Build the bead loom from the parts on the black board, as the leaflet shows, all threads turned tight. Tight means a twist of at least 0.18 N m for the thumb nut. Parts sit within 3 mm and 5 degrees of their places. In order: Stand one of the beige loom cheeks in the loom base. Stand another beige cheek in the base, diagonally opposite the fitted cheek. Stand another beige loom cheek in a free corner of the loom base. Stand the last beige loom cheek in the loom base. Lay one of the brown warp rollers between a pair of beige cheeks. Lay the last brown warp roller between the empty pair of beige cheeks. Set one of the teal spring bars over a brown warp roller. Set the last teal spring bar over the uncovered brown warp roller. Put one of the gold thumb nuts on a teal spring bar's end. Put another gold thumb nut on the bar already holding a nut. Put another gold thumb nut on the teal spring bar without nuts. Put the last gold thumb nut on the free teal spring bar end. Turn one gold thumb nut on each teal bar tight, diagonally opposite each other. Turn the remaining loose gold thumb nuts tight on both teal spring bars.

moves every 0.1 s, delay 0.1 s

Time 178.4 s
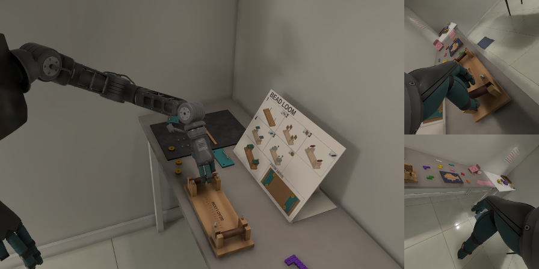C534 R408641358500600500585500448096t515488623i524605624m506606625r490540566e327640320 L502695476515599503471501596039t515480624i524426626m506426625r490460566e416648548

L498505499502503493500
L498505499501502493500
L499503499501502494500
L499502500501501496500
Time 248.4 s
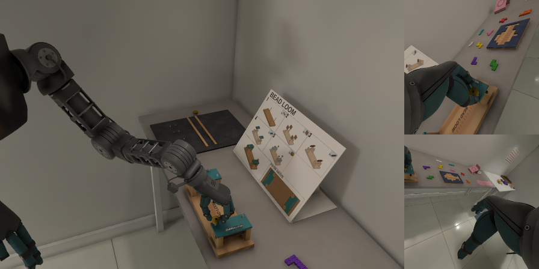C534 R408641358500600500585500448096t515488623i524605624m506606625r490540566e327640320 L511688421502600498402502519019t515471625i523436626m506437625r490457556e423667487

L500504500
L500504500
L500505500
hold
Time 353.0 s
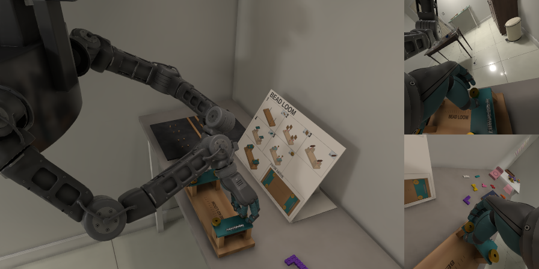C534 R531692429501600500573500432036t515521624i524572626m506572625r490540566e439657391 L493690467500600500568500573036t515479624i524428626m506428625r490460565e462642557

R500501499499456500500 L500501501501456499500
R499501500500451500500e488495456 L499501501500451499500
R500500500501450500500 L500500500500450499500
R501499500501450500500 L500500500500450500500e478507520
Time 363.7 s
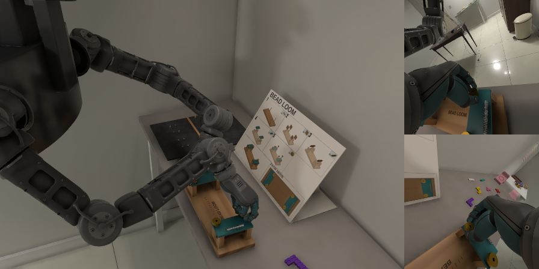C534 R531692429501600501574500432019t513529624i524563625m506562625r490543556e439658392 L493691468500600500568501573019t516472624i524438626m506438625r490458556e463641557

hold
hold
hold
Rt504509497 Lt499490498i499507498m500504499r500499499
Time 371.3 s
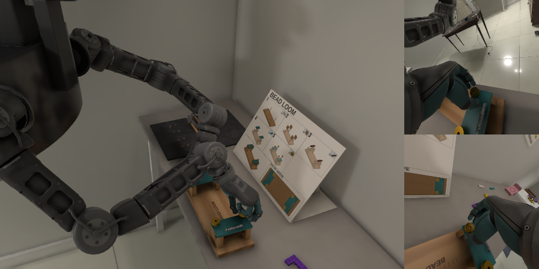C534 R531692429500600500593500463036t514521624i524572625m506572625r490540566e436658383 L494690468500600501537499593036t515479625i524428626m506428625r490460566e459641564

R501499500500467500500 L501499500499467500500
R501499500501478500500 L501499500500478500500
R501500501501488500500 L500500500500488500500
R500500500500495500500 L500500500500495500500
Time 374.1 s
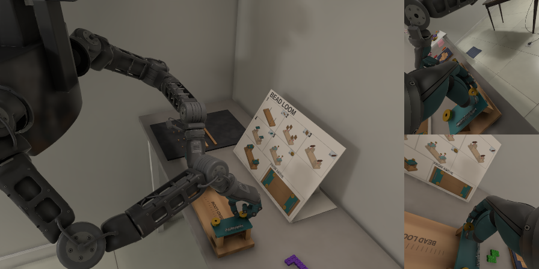C534 R531692429500600500599500516019t515528624i524561626m507561625r490541560e434655371 L493691468500600500484500599018t515471624i525439626m506437625r490458558e452642572

R500500500500502500500t502527490i497483494m499487494r500501497
R499500500500503500500t502524492i497485494m499488495
R499500500500504500500t501519494i497487495m500491496r500501498
R500500500500504501500t502520494r500501499
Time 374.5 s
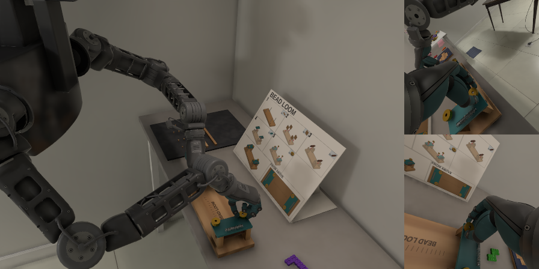C534 R531692429501600500599499512017t515528624i524561626m506560625r490541557e434655372 L493691468500600500485500599018t515471624i524439626m506437625r490458556e452642572

R500500500500504501500t503523492i497485494m500489495r500501499
R500500500500504500500t504526490i497484493m499487494r500501499
R499500500500504500500t503519494i498487496m499491496
R499500500500504500500t504522492i498486495m499490495
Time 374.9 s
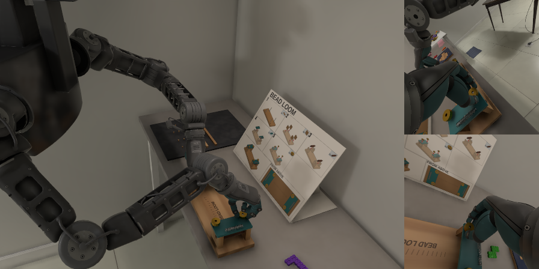C534 R531692429500600500600500506017t514528624i524561626m506561625r490543556e434655373 L493691468500600500485500599018t515471624i524439626m506437625r490458556e452642572

R500500500500504500500t504520494i497487496m500490496
R500500500500504500500t504519494m500491496
R500500500500504500500
R500500500500504500500t504520494i497486495m499490496
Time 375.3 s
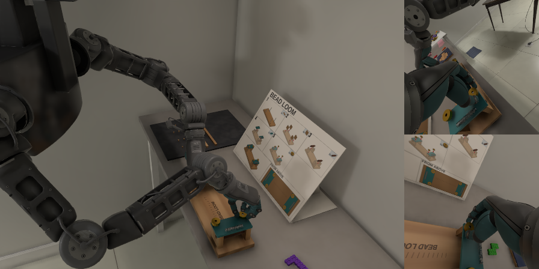C534 R531692429500600500600500501017t514528624i524561626m506561625r490543556e434656374 L493691468500600500485500599018t515471624i524439626m506437625r490458556e452642572

R500500500500504500500t505523492i497485494m499489495
Rt505526490i497483493m499488494
Rt506528490m500487494
hold
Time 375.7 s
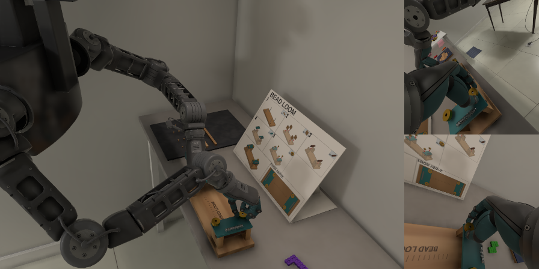C534 R531692429500600500600500497017t514528624i525560626m506560625r490543556e434656375 L493691468500600500485500599018t515471624i524439626m506437625r490458556e452642572

Rt506524492i496485494m500490496
Rt506519494i496487495m500492497
R500500501500501500500
R500500500500503500500t506521494i496486495 Lt502486496i498511496r500499500
R500500500500504500500t506524492i496485494m500490496
R500500500500504500500t507527490i496483493m499488495
R500500500500504500500t507528489
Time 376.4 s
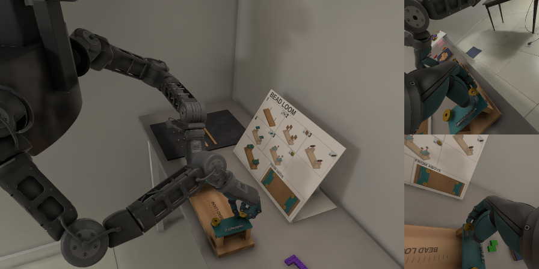C534 R531692429500600500600500493017t514528624i524560626m506560625r490543556e435657376 L493691468500600500484500599018t515471624i525439626m506437625r490457556e452642572

R500500500500504500500
R500500500500504500500
R500500500500504500500
hold
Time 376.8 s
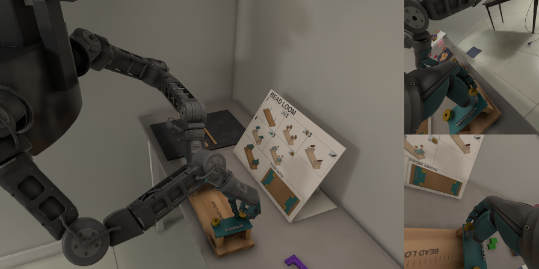C534 R531692429500600500599500488016t514529624i524561626m505560625r490543556e435657376 L493691468500600500484500599018t515471624i525439626m506437625r490457556e452642572

hold
R500500500500502500500
R500500500500504500500
R500500500500505500500
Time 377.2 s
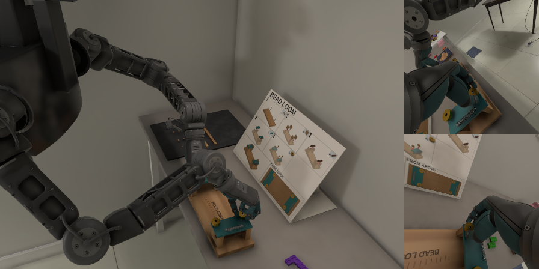C534 R531692429500600501599500485016t514529624i524561626m505560625r490543556e435657377 L493691468500600500484500599018t515471624i525439626m506437625r490457556e452642572

R500500500500504500500i496482493
R500500500500504501500
R500500499500504501500
R500500499500503500500
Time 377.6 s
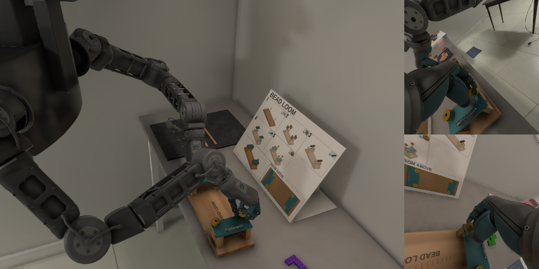C534 R531692429500600501598500479017t514529624i523561626m505560625r490543556e435657379 L493691468500600500484500599018t515471624i525439626m506437625r490457556e452642572

hold
hold
hold
R500500500500502500500 Lt502488497m500506498
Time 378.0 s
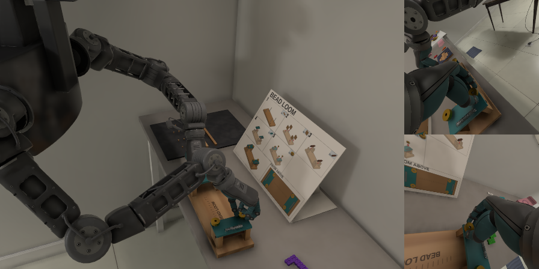C534 R531692428500600501597500477017t514528624i523561626m505559625r490543556e435658379 L493691468500600500484500599018t515471624i525439626m506437625r490457556e452642572

R500500500500504500500 Lt502490498i498509498m500505498
R500500500500504500500 Lt502488497i497509497m500506498
R500500500500504500500i498481492m501490495 Lt503486496i497510497
R500500499499504500500 Lt503485496m500507497
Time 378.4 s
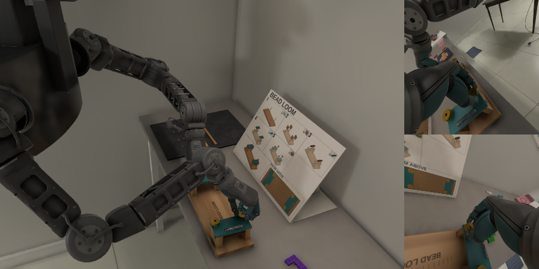C534 R531692428500600501596500473017t514528624i523561626m505559625r490543556e435658379 L493691468500600500484500599018t515471624i524439626m506437625r490457556e452642572

R500500499500504500500 L500500500
R500500500500503500500
hold
hold
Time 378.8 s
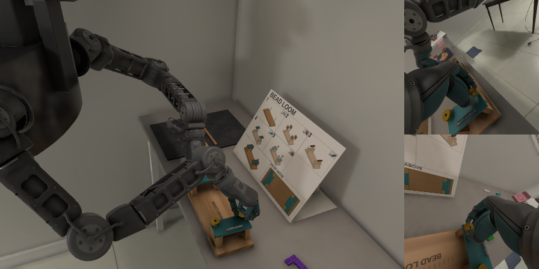C534 R531692428500600500595500469016t514528624i526560626m506560625r490543556e435658381 L493691468500600500485500599018t515471624i524439626m506437625r490457556e452642572

R500500500500502500500
R500500500500503500500
R500500500500504500500
R500500500500504500500
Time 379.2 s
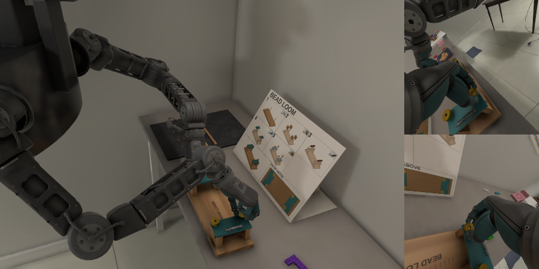C534 R531692428500600500594500466016t514528624i526560625m506560625r490543556e435658381 L493691468500600500485500599018t515471624i524439626m506437625r490457556e452642572

R500500500500504500500t508528489m499490496
R500500500500504500500
hold
hold
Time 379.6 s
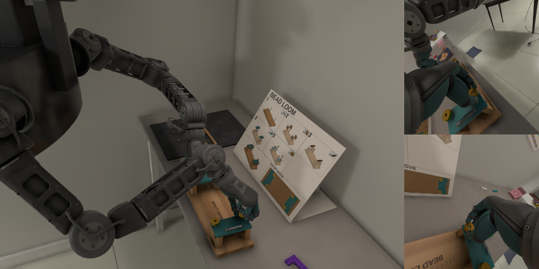C534 R531692428501600500592500461016t513529624i526560625m506560625r490543556e436658383 L493691468500600500485500599018t515471624i524439626m506437625r490457556e452642572

R501500500500502501500t510528489i495481492m500489495
R500500500500504501500
R500499500500504500500
R500500500500504500500
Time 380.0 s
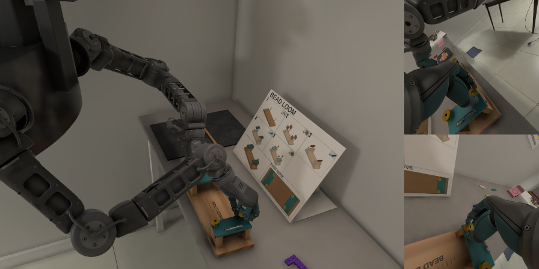C534 R531692428500600500591500458016t514528624i526559625m507560625r490543556e436658384 L493691468500600500485500599018t515471624i524439626m506437625r490457556e452642572

R500500500500504500500
R500499499500504500500
R500500499500504500500
R500500499500504500500
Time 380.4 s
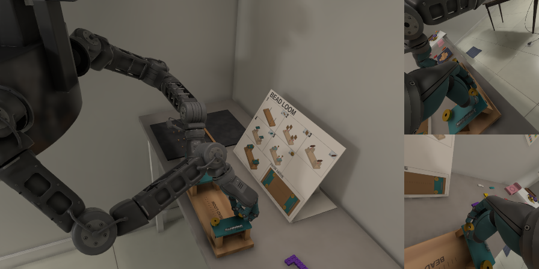C534 R531692428500600500589500453016t514528624i526559625m507560625r490543556e437658385 L493691468500600500485500599018t515471624i524439626m506437625r490457556e452642572

Rt511529489
hold
hold
R500500500500502500500e502497499
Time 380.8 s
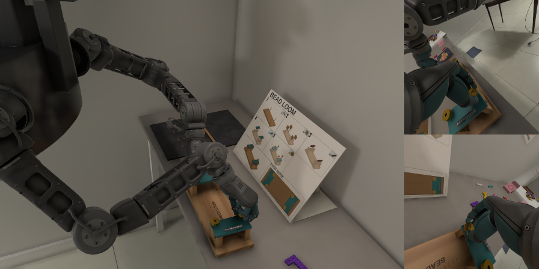C534 R531692428500600500588500452016t515528624i526559625m507560625r490543556e437658385 L493691468500600500485500599018t515471624i524439626m506437625r490457556e452642572

R500500500500503500500i494480491m499490496
R500500500500504500500
R500499500500504500500
R500499500500504500500
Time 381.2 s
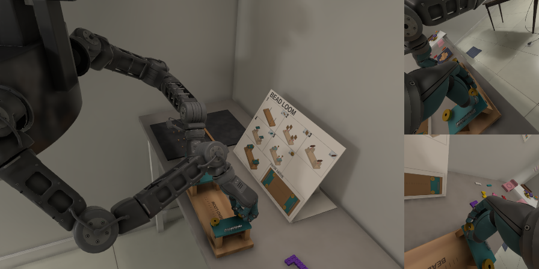C534 R531692428500600500586500449017t515528624i525560625m506560625r490543556e437658385 L493691468500600500485500599018t515471624i524439626m506437625r490457556e452642572

R500500500500504500500
R500500500500504500500
R500500500500504500500
R500500500500504500500
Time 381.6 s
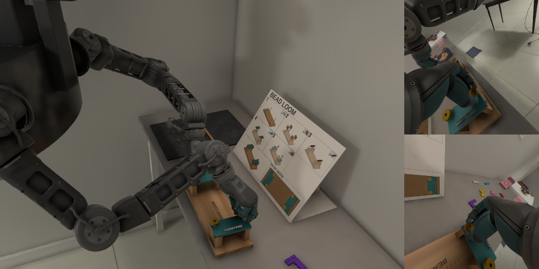C534 R530692428500600500583500444017t515528624i525560625m506560625r490543556e438658387 L493691468500600500485500599018t515472625i524439626m506437625r490457556e452642572

R500500500500504500500t511529488
hold
hold
R500499500500502500500
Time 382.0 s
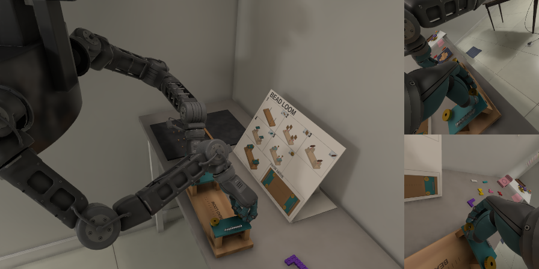C534 R530692428500600500581500441017t515528624i525560625m506560625r490543556e438658388 L493691468500600500485500599018t515472625i524439626m506437625r490457556e452642572

R500499500500503500500
R500500500500504500500
R500500499500504500500
R500499500500504500500
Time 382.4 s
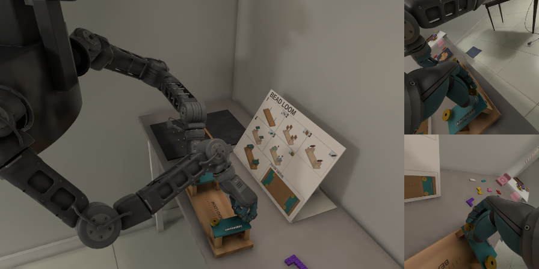C534 R530692428500600500578500438017t515528624i525560625m506560625r490543556e438658389 L493691468500600500485500599018t515472625i524439626m506437625r490457556e452642572

R500499500500504500500
R500500500500504500500
R500500499500504500500
R500499499500504500500
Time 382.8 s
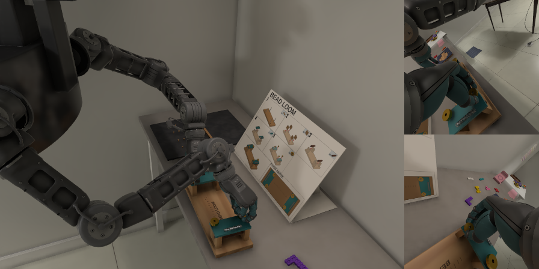C534 R530692428500600500576500435017t515528624i525560625m506560625r490543556e439658390 L493691468500600500485500599018t515472625i524439626m506437625r490457556e452642572

R500499500500504500500
hold
hold
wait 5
R500499500500497500500t512524492i495483493m500494498
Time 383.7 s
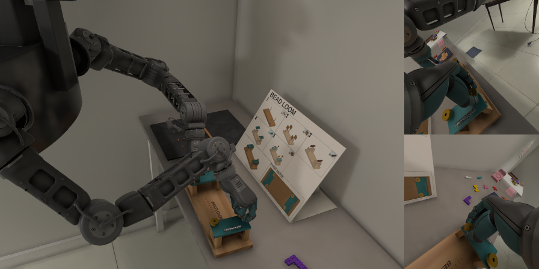C534 R530692428500600500573500432017t515528624i525560625m506560625r490543556e439658391 L493691468500600500485500599018t515472625i524439626m506437625r490457556e452642572

R500499500500493500500t510520494i496486495m500496499
R500499499500491500500t508516495i497488495m500497499
R500499499500491500500t499512497i499490497m500497499
Rt497510498
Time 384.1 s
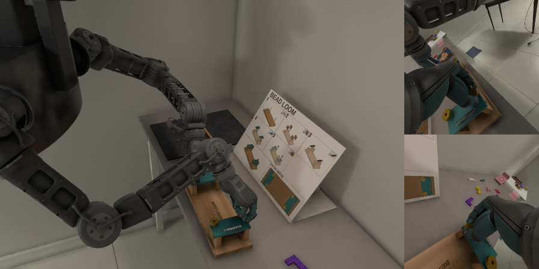C534 R530692428500600500579500439017t523529624i524560626m506561626r490543556e438658389 L493691468500600500485500599018t515472625i524439626m506437625r490457556e452642572

Rt495508498i498492497
Rt494506499i498494498m500498499
Ri499494498r500500501 Lt504484496i499510497
Rt495507498
Rt498504499i500497499m500499499
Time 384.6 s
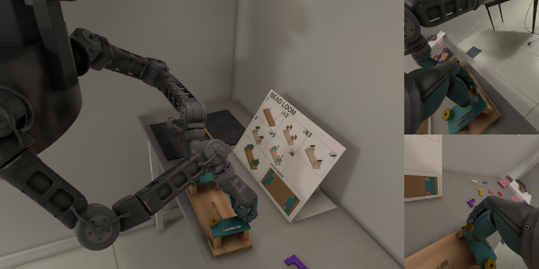C534 R530692428500600500581500442018t519527625i524560626m506561626r490543556e438658388 L493691468500600500485500599018t515471625i525440626m506437625r490457556e452642572

Rt501500500i500501500m500499500r500500499
Rt501498500i499503500m500502500r500500499
Rt501496500i500505500m500504500
Rt498492500i500512500m500512500r500499502
Rt496493500i500510500m500510500r500499505
Rt496499500r500499506
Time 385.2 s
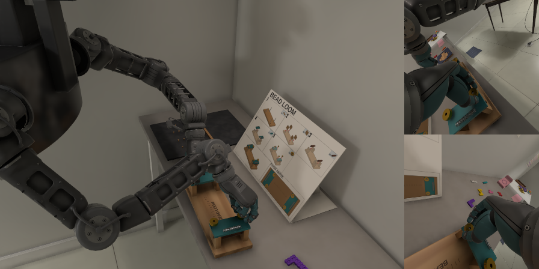C534 R530692428500600500581500442033t520521625i524568626m506569626r490542557e438658388 L493691468500600500485500599018t515472625i525440626m506437625r490457556e452642572

Rt497502500m500501500r500499506
Rt498503500m500499500r500499505
Rr500499504
R500500500500494500500i500499500
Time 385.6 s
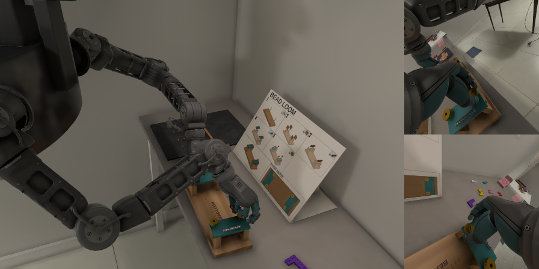C534 R530692428500600500582500442036t516521625i523572626m506572626r490541564e438658388 L493691468500600500485500599018t515472625i525440626m506437625r490457556e452642572

R501501501500484500500
R501501500500472500500
R501500501500459501500e492494466
R501500501500457500500
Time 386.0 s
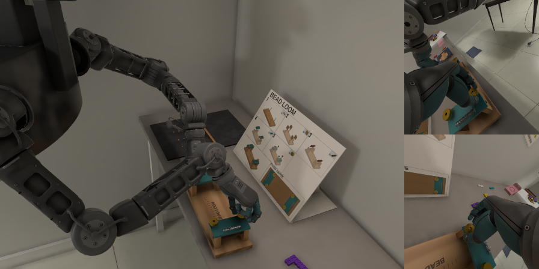C534 R531692428500600500595500468035t516522625i523571626m506572626r490540566e435657379 L493691468500600500485500599018t515471625i525440626m506437625r490457556e452642572

R501499501500464500500
R501499502501476500500
R501499500501487500500
hold
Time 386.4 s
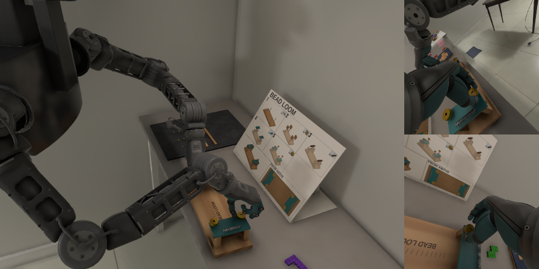C534 R531692429500600500599500511035t516522625i523571626m506572626r490540566e434655372 L493691468500600500485500599018t515472625i525440626m506438625r490457556e452642572

R500500500500499500500
Rt499501500
Rt499501499m500500499
hold
Rt499501499
Lt504484495m499506498
R500501500
hold
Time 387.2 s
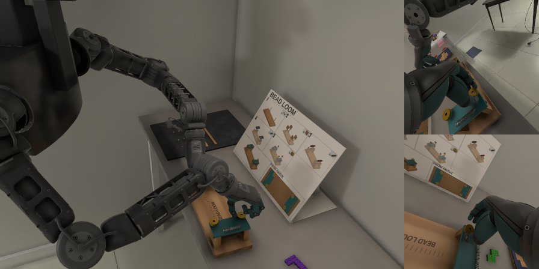C534 R531692428500600500599500515035t515521624i523571626m506571625r490540566e434655371 L493691468500600500485500599018t515472625i525440626m506438625r490457556e452642572

hold
hold
R497501499t500499500i500494500m500496500
R495501497
R495501497i500494500m500496501
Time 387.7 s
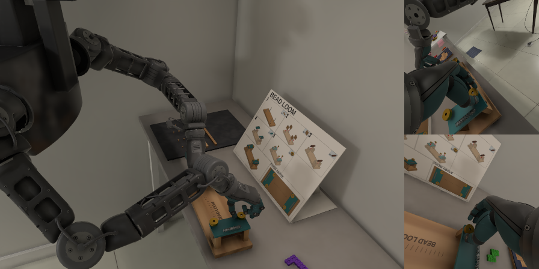C534 R530692428500600500599500515033t514521624i523569626m506570625r490540566e433655371 L493691468500600500485500599018t515471624i525440626m506438625r490457556e452642572

Ri500494499m500496500
Ri500494500m500495500
Ri500499500m500494500
R500500500m500495500
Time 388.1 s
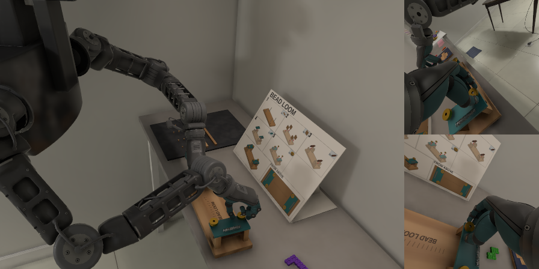C534 R530693428500600500599500515029t514520624i524564626m506565625r490540566e433655370 L493691468500600500485500599018t515471624i525440626m506438625r490457556e452642572

Rt501501500i500497499m500499499
Rt501505500i500494499m500498499
Rt501510499i499492498m500496498r500500497
Rt501514497i499491497m500493497
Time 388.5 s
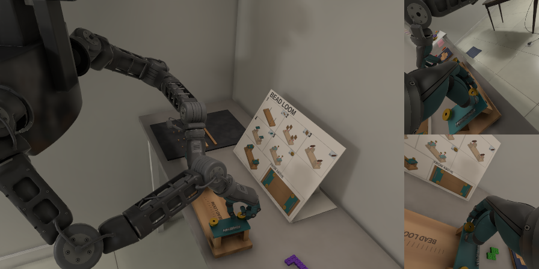C534 R530692428500600500599500515025t515523624i524563626m506563625r490540566e433655370 L493691468500600500485500599018t515471624i525440626m506438625r490457556e452642572

R499500500r500500497
Rt501510498i499490498m500492498r500500497
Rt500505499i499495499m500496499r500500499
Rt500499500i499500500m500501500r500500501
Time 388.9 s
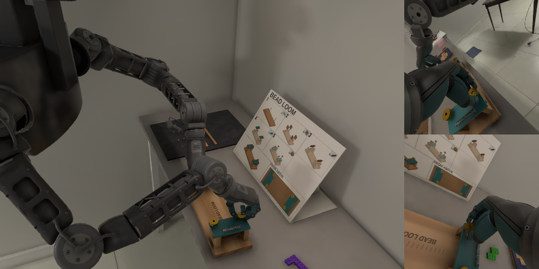C534 R530692428500600500599500515019t515527623i525561626m506561625r490540561e433655370 L493691468500600500485500599018t515472624i525440626m506438625r490457556e452642572

Rt500497500i499503500m500503500r500500502 Li497510496m501505498
Rt500496500i500504500m500505500
hold
Rt500501500
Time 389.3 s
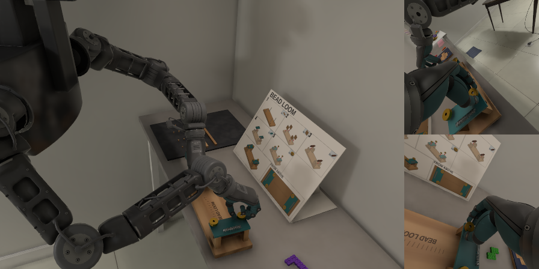C534 R530693428500600500599500515027t515524623i524566626m506566625r490540563e433655370 L493691468500600500485500599018t515472624i524440626m507437625r490457556e452642572

Ri500505500m500504500r500500501
Rt500501501r500500502
Rt500499501r500500502
Rr500500502
Rt500499500
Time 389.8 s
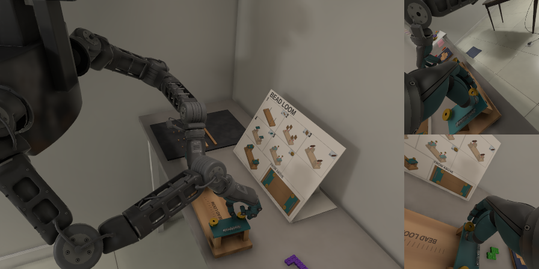C534 R530692428500600500599500515031t515524624i524571626m507570625r490540566e433655370 L493691468500600500485500599018t515472624i524440626m507437625r490457556e452642572

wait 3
R500499500500499500500t500504500i500493499m500495500
R500498500
Rt500504500i500493500m500495500
Rt500504500i500495500m500495500
Ri500498500m500495500
